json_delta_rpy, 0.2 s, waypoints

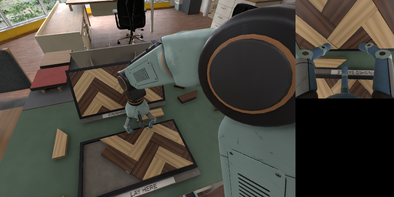R 398 129 75, -4 -5 -100, 52 85 -6, 80, tips 0 -48 146, 41 24 146, -41 24 146. Base. Camera 57 188 601, 66 -19 -72, -27 -96 0

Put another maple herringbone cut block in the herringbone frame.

{"arm": {"position": {"x": 64.6, "y": -70.9, "z": -10.2}, "rotation": {"roll": 5.2, "pitch": -3.7, "yaw": -43.5}, "thumb": {"thumb_x": 0.0, "thumb_y": -0.2, "thumb_z": 0.0}, "index": {"index_x": -0.4, "index_y": -0.7, "index_z": 0.0}, "middle": {"middle_x": -0.1, "middle_y": 0.1, "middle_z": 0.0}}, "base": {"forward": -0.1, "left": 0.1, "turn_left": 0.0}}
